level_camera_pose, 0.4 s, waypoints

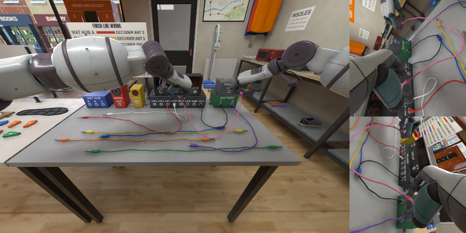R 349 239 583, 12 88 45, -91 -8 40, 2, tips 24 42 132, 27 73 135, 8 56 79. L 21 249 555, -12 88 46, -93 7 -37, 2, tips 24 -42 133, 27 -73 135, 9 -56 79. Base. Head 0 33. Camera 397, 0 55 84, 100 0 0
R587560396512588545409492540002t500500500i500500500m500500500 L505562389488588546407507463002t500500500i500500500m500500500 B500500500 E500500

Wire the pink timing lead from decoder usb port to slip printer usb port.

R588556417495589546401491505000t502512494i502487493 L532577416506588546400509496000t502488494i502512494
